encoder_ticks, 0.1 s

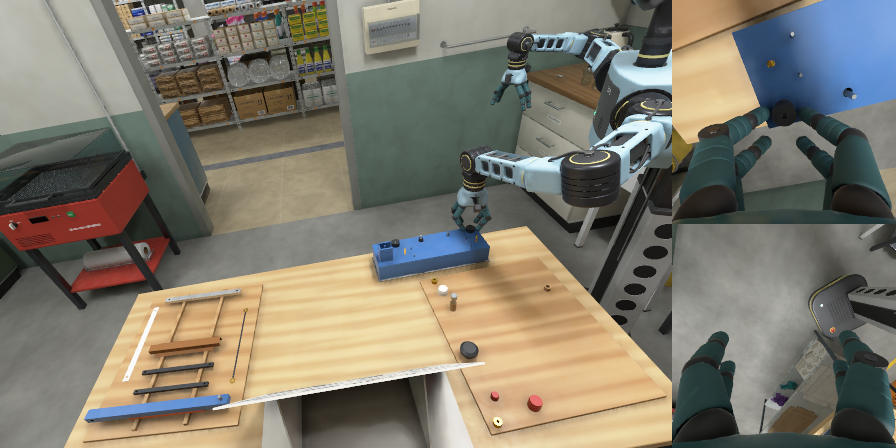R joints 114 87 -100 125 -81 101 69, 362 -340 239, 0 0 -100, -87 50 0, 112, tips 19 -66 131, 19 66 131, -19 66 131, -19 -66 131. L joints 90 68 -106 114 -96 76 62, 421 281 81, 0 0 -100, 97 26 0, 29, tips 19 22 131, 19 -23 131, -19 -22 131, -19 22 131. Torso joints 718. Base. Camera 361 1186 770, 41 -69 -60, -90 -41 -14
3346,3034,910,3474,1131,3193,2838,112,19,-66,131,19,66,131,-19,66,131,-19,-66,131,3075,2817,846,3348,952,2911,2758,29,19,22,131,19,-23,131,-19,-22,131,-19,22,131,718,0,0,2048

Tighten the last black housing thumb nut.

3347,3034,910,3474,1132,3194,2838,112,19,-66,131,19,66,131,-19,66,131,-19,-66,131,3075,2809,850,3316,962,2911,3185,29,19,22,131,19,-22,131,-19,-23,131,-19,22,131,718,0,0,2048
